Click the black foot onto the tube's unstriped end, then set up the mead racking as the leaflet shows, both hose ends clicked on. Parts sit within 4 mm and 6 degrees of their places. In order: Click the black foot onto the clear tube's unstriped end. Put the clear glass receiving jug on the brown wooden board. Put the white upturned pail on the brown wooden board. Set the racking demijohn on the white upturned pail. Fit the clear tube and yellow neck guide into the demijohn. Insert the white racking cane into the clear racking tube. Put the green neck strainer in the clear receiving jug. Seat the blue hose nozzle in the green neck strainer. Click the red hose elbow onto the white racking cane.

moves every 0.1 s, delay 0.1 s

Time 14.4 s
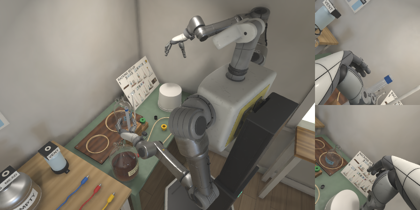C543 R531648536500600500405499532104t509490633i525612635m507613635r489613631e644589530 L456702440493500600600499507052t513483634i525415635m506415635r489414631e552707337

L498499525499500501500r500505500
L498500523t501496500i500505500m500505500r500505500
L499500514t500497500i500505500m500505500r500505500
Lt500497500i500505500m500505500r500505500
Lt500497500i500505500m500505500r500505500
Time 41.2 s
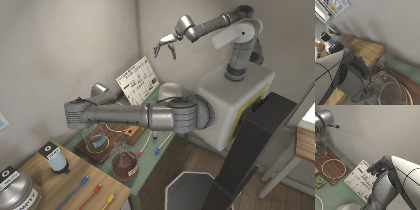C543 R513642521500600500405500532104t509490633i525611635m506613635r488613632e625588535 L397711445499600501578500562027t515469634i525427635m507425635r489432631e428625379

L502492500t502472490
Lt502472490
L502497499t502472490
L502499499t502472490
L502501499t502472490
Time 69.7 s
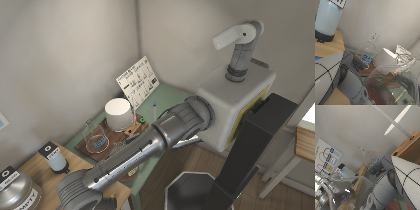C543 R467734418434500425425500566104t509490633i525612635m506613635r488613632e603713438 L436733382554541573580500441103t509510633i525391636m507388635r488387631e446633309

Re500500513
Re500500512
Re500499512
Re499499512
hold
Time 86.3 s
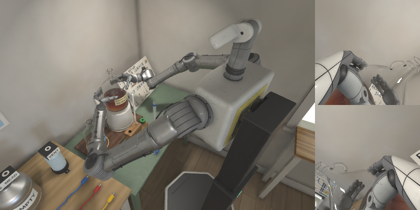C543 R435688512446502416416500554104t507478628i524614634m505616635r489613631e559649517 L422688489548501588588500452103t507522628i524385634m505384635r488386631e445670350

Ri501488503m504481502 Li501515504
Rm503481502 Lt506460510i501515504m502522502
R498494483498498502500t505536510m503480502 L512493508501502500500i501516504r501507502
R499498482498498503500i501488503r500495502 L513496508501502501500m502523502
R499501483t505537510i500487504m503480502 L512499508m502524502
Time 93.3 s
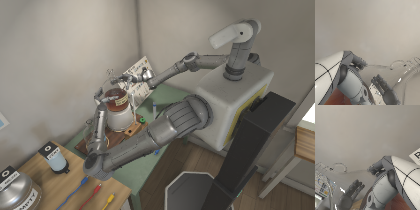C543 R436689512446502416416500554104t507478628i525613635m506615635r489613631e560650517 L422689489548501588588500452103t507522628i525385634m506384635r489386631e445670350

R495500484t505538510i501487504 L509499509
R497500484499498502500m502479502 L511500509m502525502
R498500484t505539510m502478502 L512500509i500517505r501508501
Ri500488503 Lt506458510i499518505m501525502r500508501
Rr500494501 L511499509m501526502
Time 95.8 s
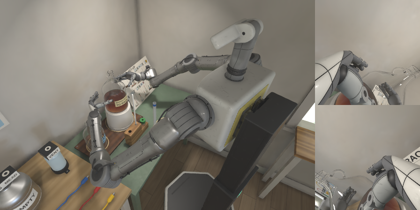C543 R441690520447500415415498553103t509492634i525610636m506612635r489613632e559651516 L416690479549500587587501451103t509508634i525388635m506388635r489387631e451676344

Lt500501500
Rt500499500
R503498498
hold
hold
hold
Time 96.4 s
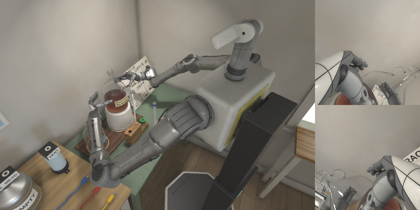C543 R441690520447500415415498553104t509490633i525611635m506612635r489613632e559651516 L416690479549500587587501451103t509510633i525388635m506387636r489387631e451676344

R505491500501500499500t500503501i500498500m500497500r500497500 L503489497500501500500t500497501i500503501m500504500r500504500
R509485500503500497500t501507501i500494500m500493500r500493500 L507480492500502499500t501493501i500507501m500507500r500508500
R519493498507501494500t502510501i500492500m500490500r500490500 L520481482500507497500t501491501i500510501m500510500r500510500
R527508495511501490500t502510500i500493499m500489500r500489500 L534489472500512494500t502490500i500510500m500510500r500511500
R531516494513501488500t502509499i500493499m500489500r500490500 L542494467500514493500t501491499i500509499m500511500r500511500e510499472
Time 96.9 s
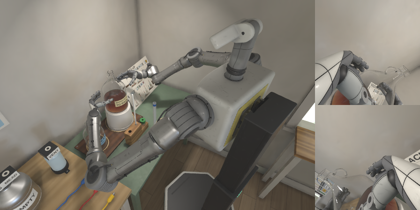C543 R446688520446509416416500554088t510499634i525603636m506604635r489604632e566645523 L422684473555499583583498445089t510502634i524397636m506396635r489397631e448672339

R531519493513500487500t502509500i500491500m500490500r500490500 L544498467500513494500t501491500i500509500m500511500r500511500
R530521491513500487500t501504500i500495500m500495500r500496500 L545503470499513495500t501491500i500509500m500511500r500511500
R529523491514500488500t501505500i500495500m500496500r500496500 L547508473499512496500t502490500i500510500m500510500r500505500
R529525490515499488500t500505500m500499500r500497500 L550512478499511499500t501491500i500508500m500505500r500505500
R529526488515499488500t501522498i500488500m500493499 L551513482499510501500t500497500i500503500m500504500r500503500
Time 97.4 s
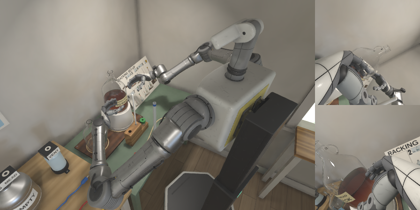C543 R461701516451541423417506556067t512509634i524593635m506592635r489593632e584640532 L446685457571494570569490429058t512487634i524412636m506413636r489411631e455671323

R528527485515499489500t500501500i500498500m500499500 L553511489500511503500t500502500m500501500e508505493
R527529484515498490500 L555508495501512504500t500492499i500506499m500504499
R526531483515498491500 L555504501503513504500t500499500i500501500m500501500
R525532482516498491500 L553500506504514505500t500496500i500502500m500501500
R526532480516498491500 L544498507504512505500t500502500i500498500m500499500
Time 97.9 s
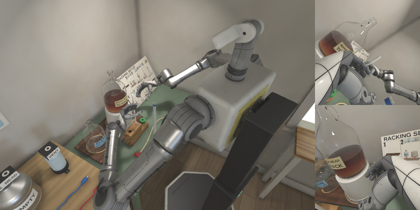C543 R476718509463569438417506556062t512512634i525590635m506591635r489591632e598651531 L474690453584498554554495416049t513482634i524417636m506416635r489414631e460674319

R526531479516498491500 L532497506503509504500
R527530477516498491500 L517498503501505502500
R527528477516498491500e507517491
R529526476516499491500e505515492
R530525475515499491500
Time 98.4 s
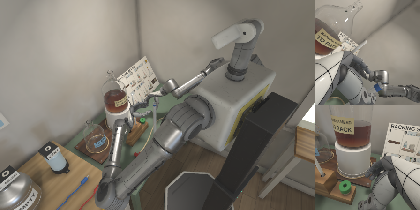C543 R490735499478589461416503555063t512511634i524590635m506591635r489591632e605664526 L485690455590500544544500410051t513483634i524416635m506416635r489414631e460677324

R530524474515499491500 L501499500
R531523473516500490500
R532522472516500490500e497518487
R531521473515500491500e495517487
R526517478513500493500e495515488
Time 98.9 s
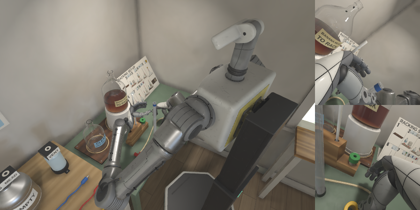C543 R507748486494599489417501556063t512511634i524590635m506591635r489591632e607674520 L485690455590500544544500410051t513483634i524416635m506416635r489414631e459677324

R519511484509500494500
R510506491505500496500
R504502497
hold
hold
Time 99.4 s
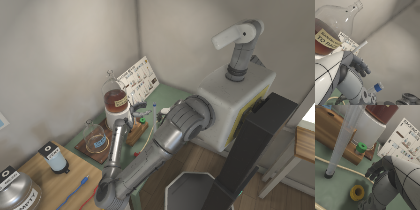C543 R514752481500600501417500556063t512511634i524590635m506591635r489591632e606679515 L485690455590500544544500410051t513483634i524416635m506416635r489414631e459677324

hold
hold
R500500500
R499501500 L501500500
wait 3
R502509499t501503500i500496500m500496500r500497500 L511499504t501497500i500503500m500503500r500503500e497499505
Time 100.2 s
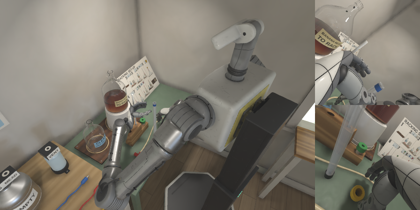C543 R513753481500600500417500556063t512511634i524590635m506591635r489591632e605679515 L485690455590500544544500410051t513483634i524416635m506416635r489414631e459677324

R502520499t501505500i500495500m500495500r500495500 L521498508t501495500i500505500m500505500r500505500e494499510
R502525499499499501500i500495500m500495500 L525498511e493499512
R502523500t501504500i500495500m500495500r500495500 L524498510t501496500i500505500m501504500r500505500e492498513
R502514500t501504500i500495500m500495500r500495500 L516498506t500497500i500505500m501504500r500505500e494498509
Ri500495500m500495500r500495500 Lt500497500i500505500m500504500e497499504
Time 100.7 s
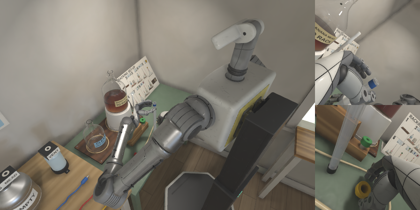C543 R514762481500600500417500555052t513516634i524585635m506585635r489586632e606683512 L494689459590500544544500410041t514478634i524421635m506421635r489420631e457677328

Rt501504500i500495500m500495500r500494500 Lt500497500i500505500m500505500r500504500
R501499499i500495500m500495500r500494500 Lt501497500i500505500m500505500r500504500
Rt501504500i500495500m500495500r500494500 Lt501497500i500505500m500504500r500504500
Ri500495500m500495500r500494500 Lt501497500i500505500m500505500r500504500
Rt501504500i500495500m500495500r500494500 Lt501497500i500505500m500504500r500504500
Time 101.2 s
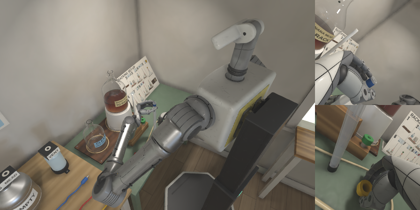C543 R514763481500600499417500555039t514521634i524576635m506577635r489577632e606683511 L495689460590500544544500410028t515474634i524429635m507428635r489427631e456676329

Rt500499500i500501500m500495500r500494500 Lt501497500i500505500m500505500r500504500
Rt500505499i500498499m500499499 Lt501496500i500505500m500505500r500504500
Rt501512498i500494499m500498499 Li500505500m500505500r500504500
Rt501518497i499491498m500497498 Lt500499500m500505500r500504500
Rt501513498i499493499 Lt500501500i500500499m500505500r500504500
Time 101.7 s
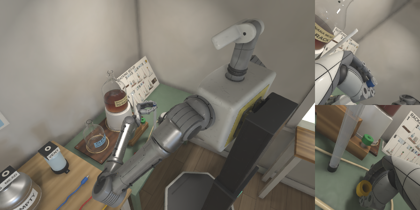C543 R514763481500600499417500555036t514522634i525575635m506574635r489569632e606683511 L495689460590500544544500410018t515470634i525436636m507435635r489433631e456676329

Rt501513498i499491498m500495499r500499500 Lt500496500i500503499m500500499r500506500
Rt501513498 Lt501487497i499506498m500501499r500507500
Rt501514498 Lt502480495i499510497m500502498
Rt501514497m500495498 Lt502480494i499511496m499504498r500503499
Rt501515497i499490498 Lt502480494i498512496m499505498r500505498
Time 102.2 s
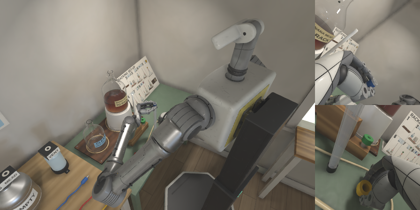C543 R514763481500600499417500555034t514524634i525574636m506574636r489568632e606683512 L495689460590500544544500410015t515469634i525438635m507437635r489438632e456676329

Rt501515497 Li498512496r500500501
Rt501516496m500494498 Li499509497r500500501
Rt501516496i499490497
Rt501516496i499489497 Lr500502499
Rt501517496 Lt503482495i498509497
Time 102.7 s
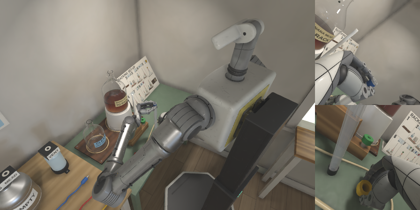C543 R514763481500600499417500555034t514524634i525574636m507574635r489568632e606683512 L495689460590500544544500410014t515468634i526438636m506437635r489437633e456676329

Rt501517496 Lr500503498
Rt501518496
Rt501518496
Rt501518496
Rt501518496i498489497
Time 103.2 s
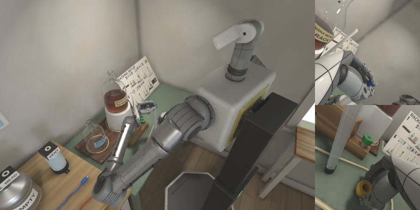C543 R514763481500600499417500555034t514524634i525574635m507574635r489568632e606683511 L495689460590500544544500410014t515468634i525437636m506437635r489437632e456676329

Rt501518496
Rt501518496
Rt501518496
R501497500t501518496 L501498500
R501488500t501518496 L501488500
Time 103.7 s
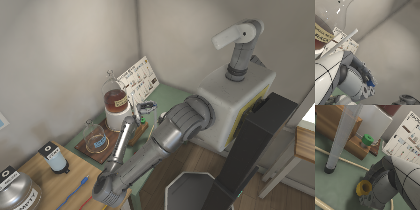C543 R514763481500600499417500555034t514524634i525574635m507574635r489568632e606683511 L495689460590500544544500410014t515468634i525437636m506437635r489437632e456676329

R499476501t501518496 L501476500
R493463504500499500500t501518496e492482515 L497463502
R486454509t501518496e486475520 L491454503
R480452513499498499500t501518496e482472520 L482451506500501499500
R475452515498497499500t501518496e480470520 L475452508
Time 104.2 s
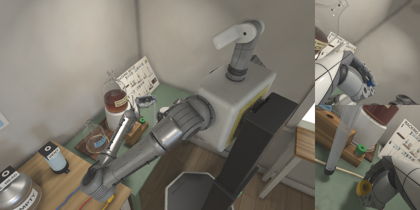C543 R511749483499600500416500554034t514524634i524574635m507574635r489568632e604677517 L493675461590500545545500410014t515468634i525437636m506437635r489437632e446663330

R473451516t501518496e478467519 L472452509
R473452516499498500500t501518496e477467517 L473452509500500499500
R473452516499498500500t501518496e478467515 L473452510500500498500
R473452517t501518496e478467513 L474453512500500497500e488478512
R472452517t501518496e478466511 L474453514501500496500e490482514
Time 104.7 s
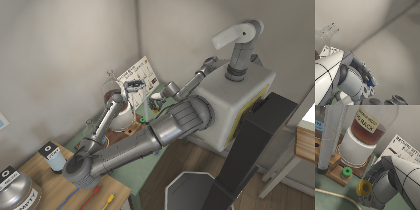C543 R496724491500600497414502551034t514524634i524574635m507574635r489568632e593660526 L478650465590498544544498410014t515468634i525437636m506437635r489437632e437647333

R472453516t501518496e477467508 L474454515501500496500
R471453516t501518496e477468506 L474455516501500495500
R471454516500501501500t501518496e478469504 L475455517501500494500e493498522
R471453515t501518496 L476455519502500493500
R472452514500501501500t501518496 L477455519502500493500
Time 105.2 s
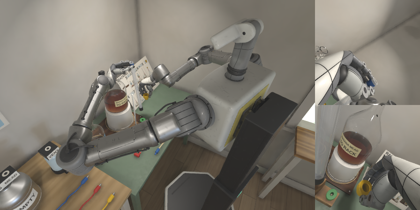C543 R480700500500600497414502551034t514524634i524574635m507574635r489568632e582643531 L464626474590490543543496410014t515468634i525437636m506437635r489437632e433639341

R473451513501502501500t501518496 L477455520501500494500
R474451513t501518496 L477454520501500495500
R475450512t501518496e477467496 L477454519501500496500
R476449510501501500500t501518496e479465495 L476454519
R476448510t501518496e477467492 L476454518500499501500
